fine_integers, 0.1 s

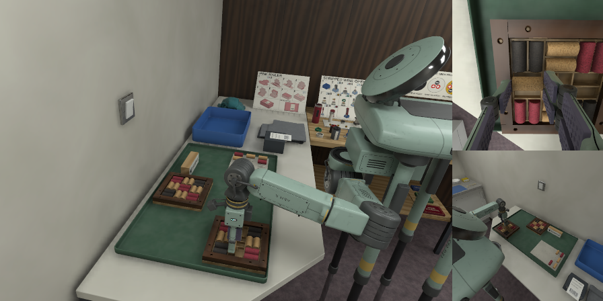R 577 304 68, 0 0 -100, 1 -100 0, 43. Base. Camera 515 989 741, 13 -88 -46, -98 -18 6
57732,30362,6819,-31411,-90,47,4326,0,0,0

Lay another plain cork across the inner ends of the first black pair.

57732,30362,5819,-31408,-77,17,3938,2,7,0
